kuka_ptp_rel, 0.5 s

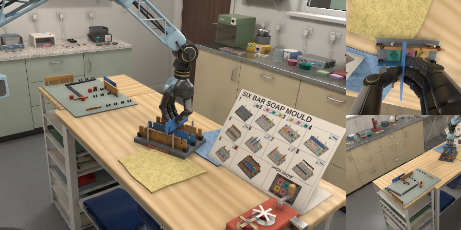R joints 58 54 17 80 -15 52 -128, 600 -558 131, -1 7 -100, -2 100 7, 0, tips 0 -13 175, 30 10 178, 0 9 178, -30 9 177. Torso joints 627. Camera -442 -1201 681, 77 49 -40, 55 -83 5

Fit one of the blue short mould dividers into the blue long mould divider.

PTP_REL {A1 -0.31, A2 2.29, A3 -0.47, A4 -0.22, A5 -0.52, A6 -2.07, A7 0.22}
